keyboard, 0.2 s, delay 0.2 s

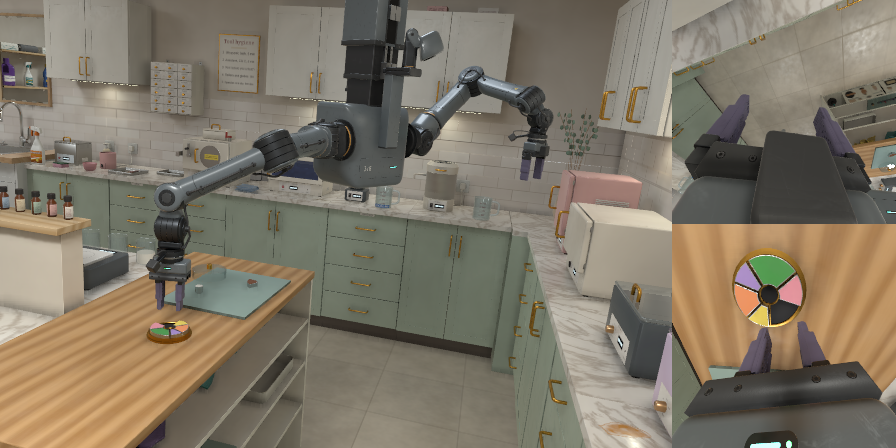R -394 563 1339, 0 100 0, -100 0 2, 38. L 727 227 1960, 0 100 0, -71 0 -71, 94. Base. Camera 1506, 2 23 97, 100 -8 0

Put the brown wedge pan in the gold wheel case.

R> d24 w48 q1 z3
